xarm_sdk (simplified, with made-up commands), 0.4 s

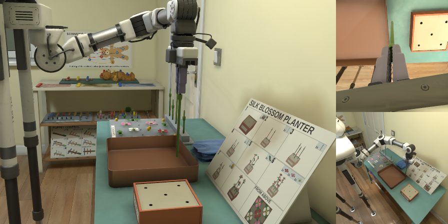R 649 -334 312, -1 0 -100, 19 -98 0, 5. Base. Camera 434 -1248 466, 19 95 -23, 98 -19 2
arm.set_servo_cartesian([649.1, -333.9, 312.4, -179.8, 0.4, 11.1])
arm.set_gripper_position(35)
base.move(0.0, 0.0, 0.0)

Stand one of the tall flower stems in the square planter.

arm.set_servo_cartesian([636.2, -433.7, 307.8, -180.1, 0.1, 11.1])
arm.set_gripper_position(0)
base.move(-0.1, 0.0, 0.0)
